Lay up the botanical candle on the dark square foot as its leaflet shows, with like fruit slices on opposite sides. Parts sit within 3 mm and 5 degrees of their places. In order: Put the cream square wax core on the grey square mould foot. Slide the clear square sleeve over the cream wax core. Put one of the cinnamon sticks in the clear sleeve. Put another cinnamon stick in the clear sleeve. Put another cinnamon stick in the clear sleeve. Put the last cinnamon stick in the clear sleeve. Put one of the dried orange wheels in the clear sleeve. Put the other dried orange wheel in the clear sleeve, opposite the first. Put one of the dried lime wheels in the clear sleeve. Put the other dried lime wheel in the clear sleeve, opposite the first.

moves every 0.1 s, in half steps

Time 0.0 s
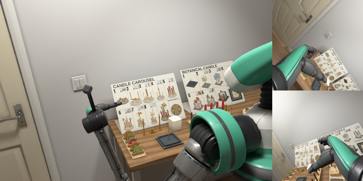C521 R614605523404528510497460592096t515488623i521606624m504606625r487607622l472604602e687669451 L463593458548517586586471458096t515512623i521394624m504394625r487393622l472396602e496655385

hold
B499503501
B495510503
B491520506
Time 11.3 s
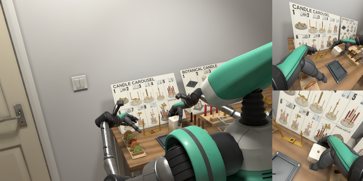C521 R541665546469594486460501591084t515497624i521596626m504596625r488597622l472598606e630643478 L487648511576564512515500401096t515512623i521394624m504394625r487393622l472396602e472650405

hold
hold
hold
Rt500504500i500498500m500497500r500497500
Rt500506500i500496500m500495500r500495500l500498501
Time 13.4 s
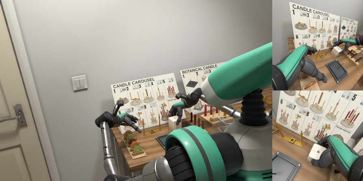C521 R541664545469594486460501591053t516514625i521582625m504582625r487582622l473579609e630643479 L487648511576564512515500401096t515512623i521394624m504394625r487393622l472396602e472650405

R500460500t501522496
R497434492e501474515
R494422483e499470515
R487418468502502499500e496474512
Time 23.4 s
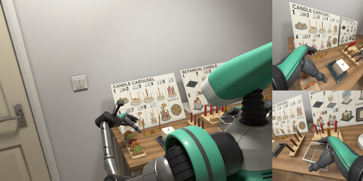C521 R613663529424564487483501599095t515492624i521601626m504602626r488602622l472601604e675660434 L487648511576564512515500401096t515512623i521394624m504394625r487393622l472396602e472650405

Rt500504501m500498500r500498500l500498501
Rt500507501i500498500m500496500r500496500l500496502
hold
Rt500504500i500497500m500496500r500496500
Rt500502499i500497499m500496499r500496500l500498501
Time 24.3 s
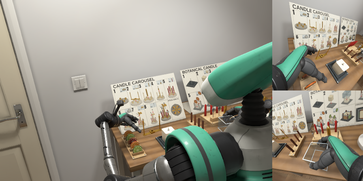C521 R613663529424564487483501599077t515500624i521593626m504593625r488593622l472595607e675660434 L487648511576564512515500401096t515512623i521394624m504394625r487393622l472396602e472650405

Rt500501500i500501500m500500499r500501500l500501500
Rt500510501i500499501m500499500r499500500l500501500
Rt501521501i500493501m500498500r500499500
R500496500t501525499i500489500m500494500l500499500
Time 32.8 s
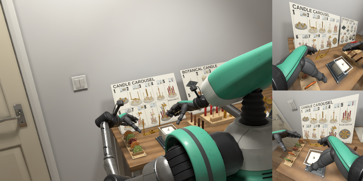C521 R535643515430567475467500594095t515492624i521602626m504602626r488602622l472600604e642655468 L487648511576564512515500401096t515512623i521394624m504394625r487393622l472396602e472650405

Rt500497499i501503499m501503500r500464494l502480505
Rt500496499i502504499m501504500r501444472l506451496
Ri502504499m502504500r502450448l507441469
Rr501476455l503462452
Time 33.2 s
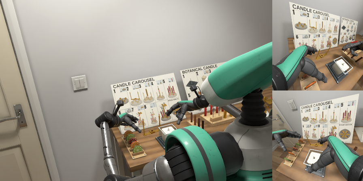C521 R535643515430567475467500594096t515488623i523605625m506606626r489541582l478541589e642655468 L487648511576564512515500401096t515512623i521394624m504394625r487393622l472396602e472650405

Rr501494477l501488464
Rl500501483
Rr501500498l501500496
Rr500500498l501500498
Rr500500498l501500498 Li501500500r500508501l500501501
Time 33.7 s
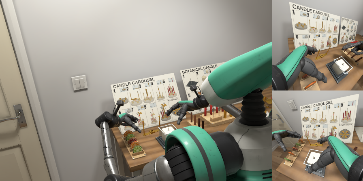C521 R535643515430567475467500594096t515488623i523605625m507606626r490540569l479538562e642655468 L487648511576564512515500401096t515512623i521394624m504394625r487393622l472396602e472650405

Rr500500498 Li502500500m501500500r500538496l502520507
Rr500500498l500501499 Li502500500m502500500r502563471l505552498
Rr500500498 Lr502554450l507562471
Lr502526452l505541452
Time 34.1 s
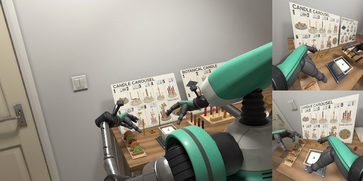C521 R535643515430567475467500594096t515488623i523605625m507606626r490540567l479539560e642655468 L487648511576564512515500401096t515512623i523394624m506394625r489456594l477448600e472650405

Lr501505473l502514462
Ll500500482
hold
R504498501502496499500t500505502i500494501m500494500 Lt500495501i501509501m500506500r500499498
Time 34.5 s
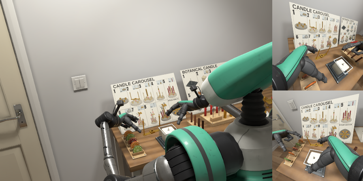C521 R535643515430567475467500594096t515488623i523605625m507606626r490540566l479539560e642655468 L487648511576564512515500401096t515512623i523394624m506394625r490461567l478462561e472650405

R511498503507490496500t500511502i500488501m500489500 Lt500489501i501514501m500511500
R523498505512484492500t500511501m500489500 Lt500489501i500514500m500512500
R532498506515478489500t500512500i500494499m500489500 Lt500488500i500511500m500512500
R536498507519472487500t500509500i500493499m500489500 Lt500488500i500512500m500512500
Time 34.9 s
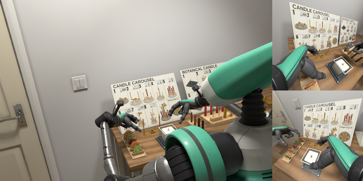C521 R539643516436572473458496590078t515500625i523592626m506594626r490540566l479539560e645653470 L487648511576564512515500401076t515500624i524411625m506407625r490459566l478462560e472650405

R539496508521470487500t500510500i500491500m500489500 Lt500487500i500513500m500512500
R540496508521468487500t500511500i500490500m500488500 Lt500487500i500512500m500512500
R540498508520468485500t500510500i500489500m500488500 Lt500489500i500512500m501512500
R540498508520468485500t500509500i500489500m500488500 Lt500490500i500512500m501512500
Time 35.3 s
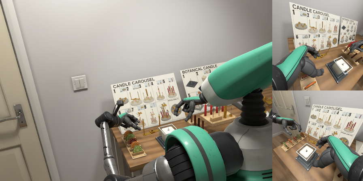C521 R548643517449582472439488578052t515513625i523580626m506579626r490540566l479539560e650648472 L487648511576564512515500401045t515484624i524426625m506423625r490459566l478462560e472650405

R540498506520468485500t500509500i500488500m500487500 Lt500491500i500511500m500512500
R540498506521470487500t500509500i500488500m500494500 Lt500490500i500505500m500511500
R540498506523470486500t500510500i500493500m500494500 Lt500490500i500504500m500505500
R540500506522470484500t500504499i500496499m500496499l500500499 Lt500498499i500503499m500502499
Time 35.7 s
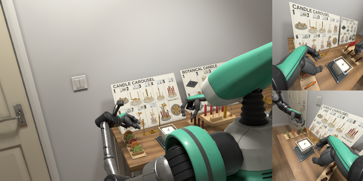C521 R556644519463590476422485561028t515524625i523566626m506568626r490540566l479539560e653644473 L487648511576564512515500401022t515473624i524436625m507436625r490459566l478462560e472650405

R540500506520468485500t501518495i499490497m499488496r500501498l500500498 Lt501484495i499510497m499509496r500500498l501499498
R540502506520468485500t500503500i500499500m500499500r500501500l501500500 Lt500498500i499500500m500502500r500501500l501499500
R540504506520468485500t501510498i500495499m500496499r500500499l500500499 Lt501489498i499504499m500504499r500500499l500499499
R540504506520470485500t499494502i501505501m500505502r500500501l500500501 Lt499507502i501495501m500497502r500500501l500500501
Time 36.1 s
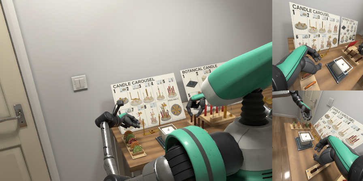C521 R565644520478596483410486540014t516533623i523562625m506562625r490540566l479539559e656641474 L487648511576564512515500401009t515465623i523441624m506440624r490460565l479461559e472650405

R541508503521470487500m500503501 Lt500504501i501497501m500498501
R539510504521470487500
R537514502519470487500
R531514504515476489500
